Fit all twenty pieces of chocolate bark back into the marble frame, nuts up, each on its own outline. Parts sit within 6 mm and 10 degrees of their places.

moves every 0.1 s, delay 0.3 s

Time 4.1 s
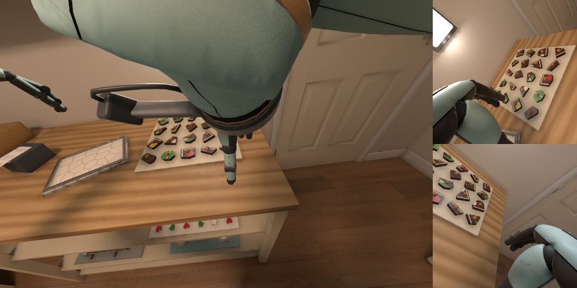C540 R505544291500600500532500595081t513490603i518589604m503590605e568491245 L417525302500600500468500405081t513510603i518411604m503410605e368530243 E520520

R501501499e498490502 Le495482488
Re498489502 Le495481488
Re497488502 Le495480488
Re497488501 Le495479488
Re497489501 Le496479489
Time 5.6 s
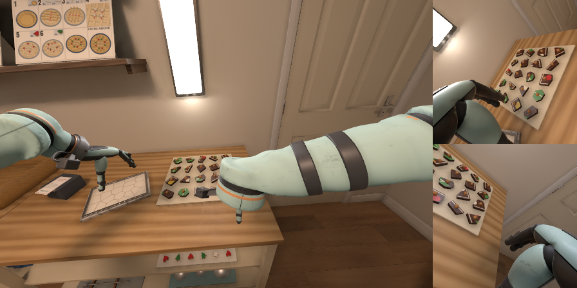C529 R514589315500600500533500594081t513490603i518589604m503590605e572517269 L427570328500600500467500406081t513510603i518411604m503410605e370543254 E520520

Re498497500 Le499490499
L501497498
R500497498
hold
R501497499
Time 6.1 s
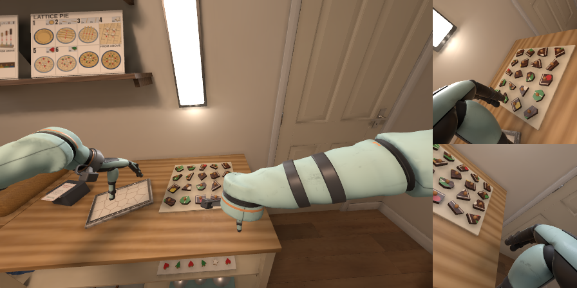C527 R516597319500600500534500594081t513490603i518589604m503590605e572522273 L429578332500600500466500406081t513510603i518411604m503410605e371544257 E520520

hold
hold
E500501
E500513
E500537
E500558
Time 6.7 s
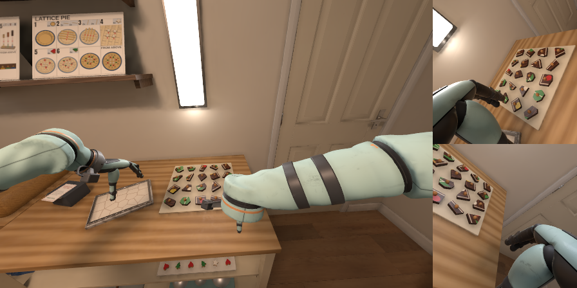C528 R516597319500600500534500594081t513490603i518589604m503590605e572522273 L429578332500600500466500406081t513510603i518411604m503410605e371545257 E520520

E500561
E500543
hold
hold
hold
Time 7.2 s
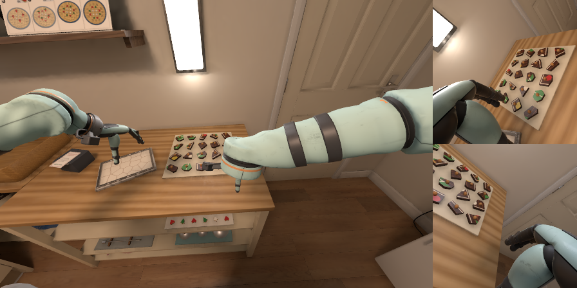C542 R516591321500600500534500594081t513490603i518589604m503590605e573516274 L429572334500600500466500406081t513510603i518411604m503410605e371539258 E520534

hold
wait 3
B501502505
B504505513
B507508521
B509511530
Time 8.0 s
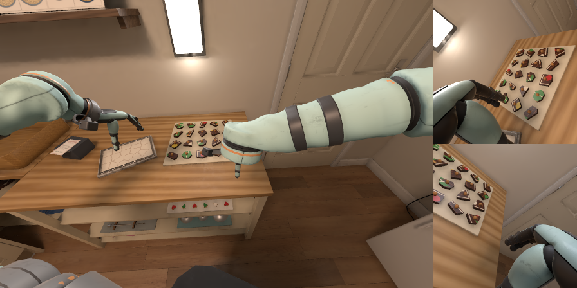C543 R516590321500600500534500594081t513490603i518589604m503590605e572516275 L429571334500600500466500406081t513510603i518411604m503410605e371538258 E520536

B512514539
B514517546
B516520553
B517522560
B519524566
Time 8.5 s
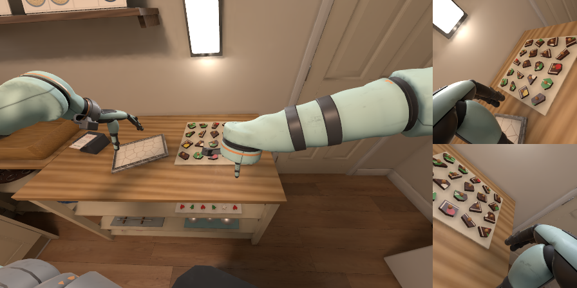C543 R516590321500600500534500594081t513490603i518589604m503590605e570516277 L429571334500600500466500406081t513510603i518411604m503410605e369538258 E520536

B520526571
B521528574
B522529577
B523530579
L500498498 B523531581
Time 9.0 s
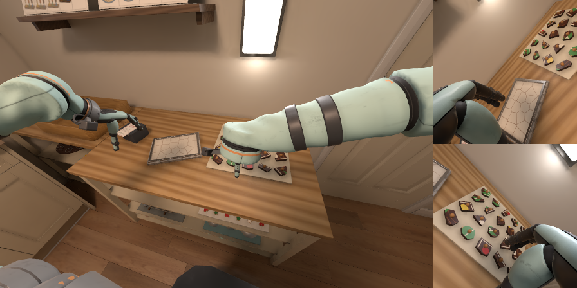C543 R516590321500600500534500594081t513490603i518589604m503590605e569516278 L429571334500600500466500406081t513510603i518411604m503410605e368538256 E520536

B523530580
B523529579
B522529577
B521528574
B520526569
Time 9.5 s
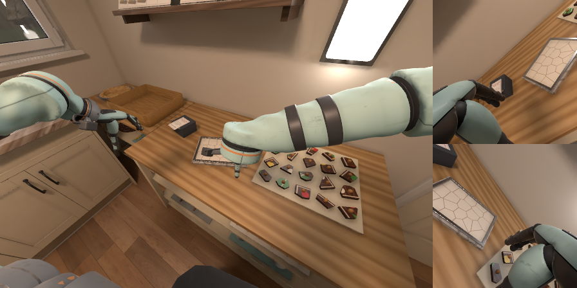C543 R516590321500600500534500594081t513490603i518589604m503590605e570515278 L429571334500600500466500406081t513510603i518411604m503410605e369538256 E520536

B519524564
B517522559
B515520552
B513517545
B511513537
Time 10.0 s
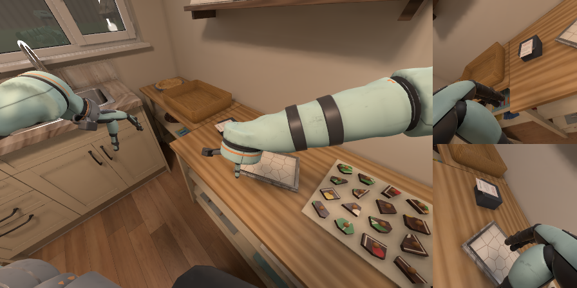C543 R516590321500600500534500594081t513490603i518589604m503590605e571515277 L429571334500600500466500406081t513510603i518411604m503410605e369538256 E520536

B509510528
B506507520
B503504511
hold
hold
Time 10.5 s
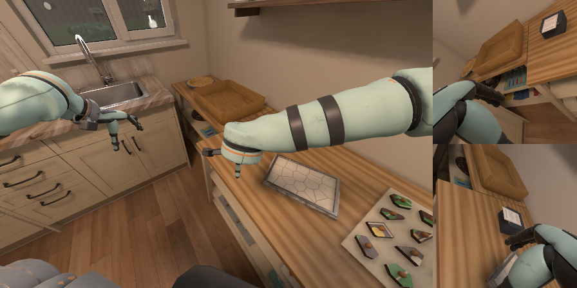C543 R516590321500600500534500594081t513490603i518589604m503590605e573515275 L429571334500600500466500406081t513510603i518411604m503410605e371538258 E520536

hold
hold
hold
E499500
E486501
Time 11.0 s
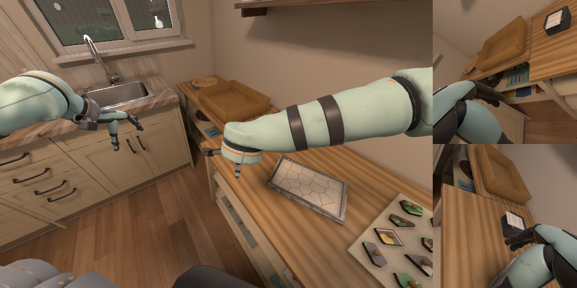C543 R516590321500600500534500594081t513490603i518589604m503590605e573516275 L429571334500600500466500406081t513510603i518411604m503410605e371538259 E520536

E460504
E426507
E395510
E372512
E361513
